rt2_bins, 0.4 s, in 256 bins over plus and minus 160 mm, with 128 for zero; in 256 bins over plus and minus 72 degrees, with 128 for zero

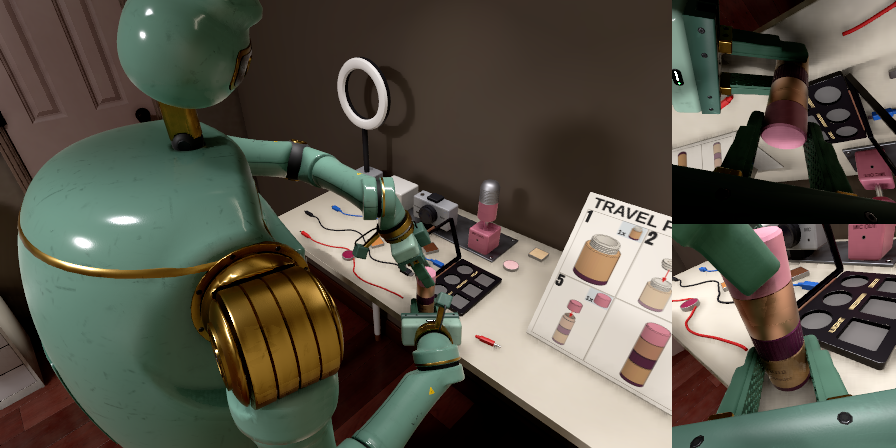R 446 15 27, 52 81 -27, 84 -54 -1, 37. L 448 18 111, 38 -22 -90, 50 86 0, 37. Base. Camera 7 -514 704, 35 75 -56, 87 -48 -9

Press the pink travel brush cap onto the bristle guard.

0 128 128 128 128 128 128 255 128 128 135 128 128 129 192 128 128 128
